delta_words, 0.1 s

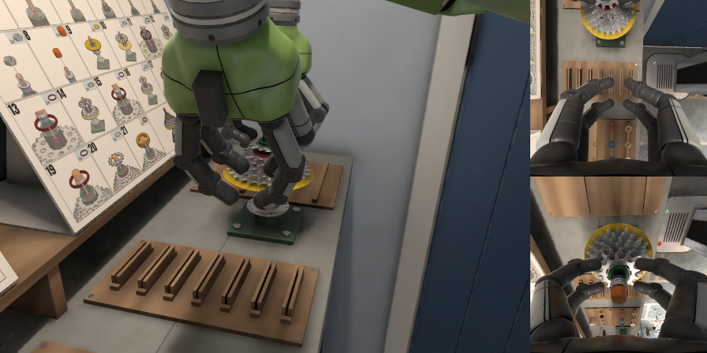R 8 190 519, -2 100 -9, 97 0 -24, 41, tips 19 -28 131, 18 28 130, -18 29 130, -18 -28 131. L -10 155 344, 11 91 41, 97 0 -25, 13, tips 19 15 147, 18 -14 147, -18 -14 147, -18 15 147. Base. Camera 300, 1 41 91, 100 -2 0

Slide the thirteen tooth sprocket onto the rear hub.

R down 1 near 2 tipaway 0 close 15t500505499i500494498m500494498r500506498 L right 0 open 1t500500500i500500500m500500500r500500500 B500500500
